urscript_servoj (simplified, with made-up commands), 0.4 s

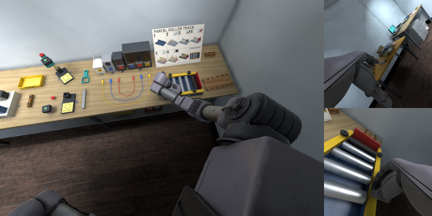R joints 12 19 63 -2 -108 144, 338 -505 78, -1 0 -100, -90 -44 1, 24, tips 15 26 125, 22 65 125, 5 66 126, -12 43 56, -28 40 51. L joints 20 10 80 -54 -109 75, 436 495 297, -26 37 -89, 11 -91 -41, 96, tips 15 12 123, 26 -105 124, 5 -106 125, -16 -106 122, -40 -102 103. Torso joints 636. Base. Head -60 68. Camera 189 -49 924, 19 -32 -93, -87 -50 0
right: servoj([0.2168, 0.3271, 1.1081, -0.0403, -1.8904, 2.5198])
right: rq_move(190)
right: set_thumb([0.015, 0.026, 0.125])
right: set_index([0.022, 0.065, 0.125])
right: set_middle([0.005, 0.066, 0.126])
right: set_ring([-0.012, 0.043, 0.056])
right: set_little([-0.028, 0.040, 0.051])
left: servoj([0.3500, 0.1760, 1.3942, -0.9500, -1.8985, 1.3175])
left: rq_move(0)
left: set_thumb([0.015, 0.012, 0.123])
left: set_index([0.026, -0.105, 0.124])
left: set_middle([0.005, -0.106, 0.125])
left: set_ring([-0.016, -0.106, 0.122])
left: set_little([-0.040, -0.102, 0.103])
set_torso([0.636])
set_base([0.000, 0.000, 0.0000])
set_head([-1.0467, 1.1863])

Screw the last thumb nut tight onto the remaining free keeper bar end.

right: servoj([0.1064, 0.3049, 1.2450, -0.1874, -1.7804, 2.2443])
right: rq_move(177)
right: set_thumb([0.015, 0.023, 0.125])
right: set_index([0.022, 0.067, 0.125])
right: set_middle([0.005, 0.069, 0.126])
right: set_ring([-0.012, 0.042, 0.057])
right: set_little([-0.027, 0.040, 0.051])
left: servoj([0.3483, 0.1763, 1.3958, -0.9498, -1.8988, 1.3172])
